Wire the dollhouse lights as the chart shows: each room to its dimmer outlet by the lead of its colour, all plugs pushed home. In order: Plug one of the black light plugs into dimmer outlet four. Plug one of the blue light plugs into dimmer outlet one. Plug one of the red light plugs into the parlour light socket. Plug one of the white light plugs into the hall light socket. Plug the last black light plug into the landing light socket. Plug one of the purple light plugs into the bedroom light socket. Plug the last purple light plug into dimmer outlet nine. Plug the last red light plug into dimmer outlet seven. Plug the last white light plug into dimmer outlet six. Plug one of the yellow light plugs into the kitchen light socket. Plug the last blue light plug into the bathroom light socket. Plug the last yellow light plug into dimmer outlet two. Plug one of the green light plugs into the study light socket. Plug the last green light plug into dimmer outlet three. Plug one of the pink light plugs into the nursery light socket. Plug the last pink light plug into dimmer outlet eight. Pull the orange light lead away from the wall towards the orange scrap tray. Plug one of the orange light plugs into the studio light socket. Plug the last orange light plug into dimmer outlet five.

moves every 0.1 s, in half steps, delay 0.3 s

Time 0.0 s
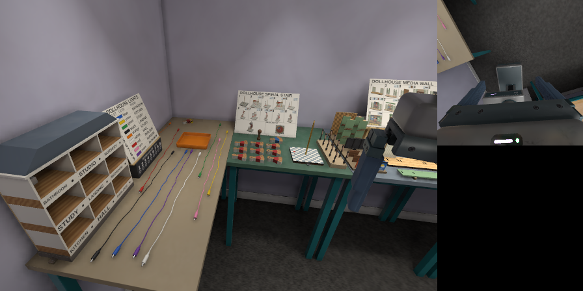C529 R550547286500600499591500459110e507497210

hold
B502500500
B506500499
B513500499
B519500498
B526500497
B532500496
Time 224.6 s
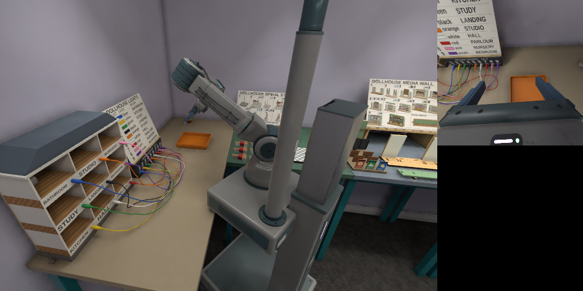C529 R455606522431572505508501600110e470536441

hold
hold
hold
hold
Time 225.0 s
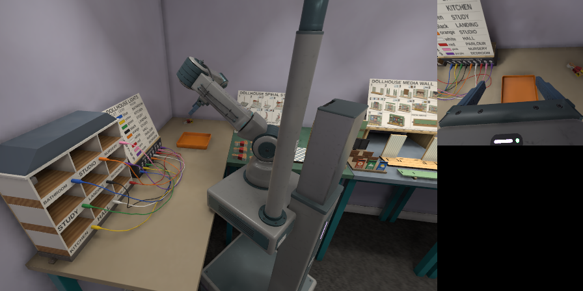C529 R457602529431572504507501600110e472536446

hold
R499500498
hold
R497500499
hold
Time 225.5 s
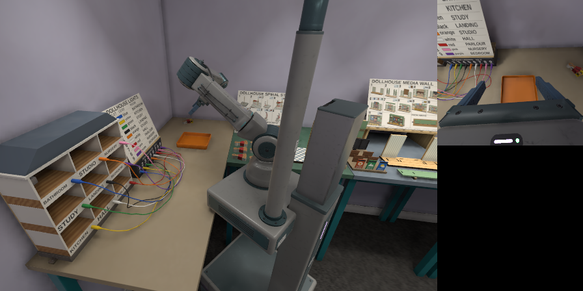C529 R457602529431572504507501600110e472536446

hold
hold
hold
hold
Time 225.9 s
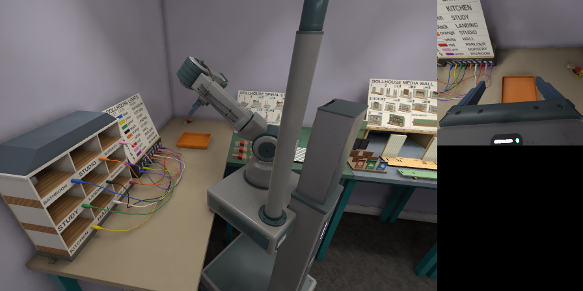C529 R457602529431572504507501600110e472536445

hold
hold
hold
hold
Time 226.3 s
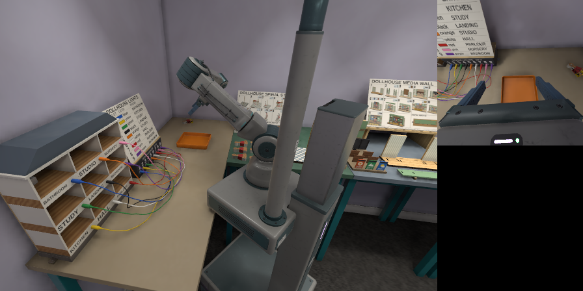C529 R457602529431572504507501600110e472536445

hold
hold
hold
hold
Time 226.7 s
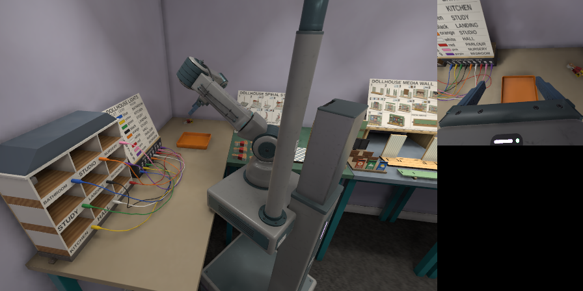C529 R457602529431572504507501600110e472536446

done
